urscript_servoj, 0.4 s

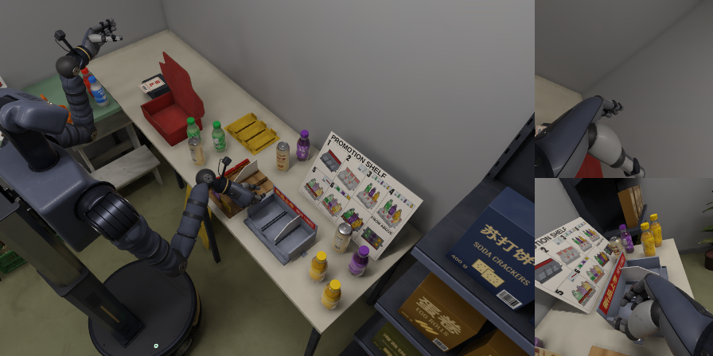R joints 8 12 -14 112 -41 -92 130, 541 -338 121, 79 -17 -59, -26 -96 -7, 9, tips 15 30 124, 16 64 125, 6 43 74, -10 40 66, -21 39 60. L joints 41 24 9 134 8 -85 103, 546 331 544, 92 -40 5, -40 -92 -1, 96, tips 15 12 123, 21 -106 124, 4 -106 125, -13 -107 122, -28 -104 102. Torso joints 758. Base. Camera -70 -867 1272, 47 38 -80, 62 -78 -1
servoj([0.1345, 0.2085, -0.2361, 1.9569, -0.7214, -1.6010, 2.2633]) # right
rq_move(231) # right
set_thumb([0.015, 0.030, 0.124]) # right
set_index([0.016, 0.064, 0.125]) # right
set_middle([0.006, 0.043, 0.074]) # right
set_ring([-0.010, 0.040, 0.066]) # right
set_little([-0.021, 0.039, 0.060]) # right
servoj([0.7106, 0.4155, 0.1542, 2.3452, 0.1462, -1.4842, 1.7949]) # left
rq_move(0) # left
set_thumb([0.015, 0.012, 0.123]) # left
set_index([0.021, -0.106, 0.124]) # left
set_middle([0.004, -0.106, 0.125]) # left
set_ring([-0.013, -0.107, 0.122]) # left
set_little([-0.028, -0.104, 0.102]) # left
set_torso([0.758])
set_base([0.000, 0.000, 0.0000])

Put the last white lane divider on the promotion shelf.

servoj([0.2691, 0.0885, -0.4585, 1.7713, -0.8613, -1.6728, 2.3551]) # right
set_little([-0.021, 0.039, 0.059]) # right
servoj([0.7077, 0.4154, 0.1558, 2.3454, 0.1471, -1.4815, 1.7945]) # left
set_base([0.000, 0.000, 0.0004])
